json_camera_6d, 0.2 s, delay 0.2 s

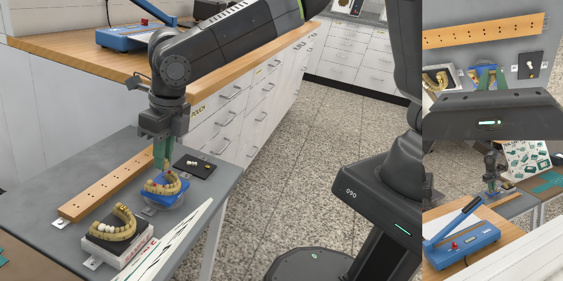R -101 42 630, -14 86 49, 46 -38 80, 15. Camera 429, 14 -86 -49
{"arm": {"position": [-0.101, 0.042, 0.630], "rotation": [-0.877, -0.336, 0.344, 0.460, -0.380, 0.802], "gripper": 0.015}}

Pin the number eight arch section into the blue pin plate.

{"arm": {"position": [-0.101, 0.046, 0.632], "rotation": [-0.876, -0.337, 0.346, 0.462, -0.379, 0.802], "gripper": 0.000}}
